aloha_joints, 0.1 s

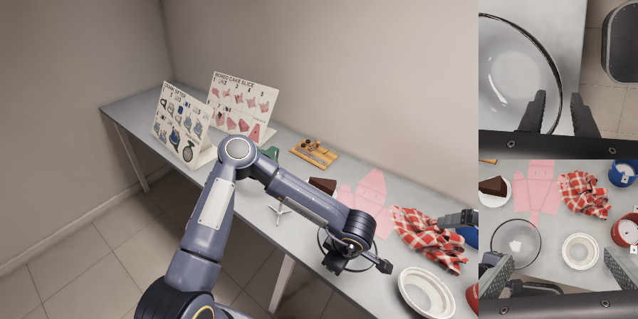R joints 65 23 104 101 127 -73 32, 460 -198 359, 49 9 -86, 18 -98 0, 110. L joints 8 67 59 105 98 -74 -12, 426 -22 69, 14 -2 -99, -98 16 -15, 30. Torso joints 583. Base. Head 35 42. Camera 41 47 724, 61 43 -67, 57 -82 0
[0.133, 1.165, 1.030, 1.824, 1.712, -1.298, -0.205, 0.27, 1.138, 0.403, 1.817, 1.761, 2.213, -1.274, 0.567, 1.00, 0.583, 0.000, 0.000, 0.000, 0.612, 0.731]

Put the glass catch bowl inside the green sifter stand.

[0.136, 1.176, 1.016, 1.824, 1.695, -1.284, -0.203, 0.27, 1.137, 0.403, 1.816, 1.761, 2.213, -1.273, 0.567, 1.00, 0.583, 0.000, 0.000, 0.000, 0.612, 0.732]
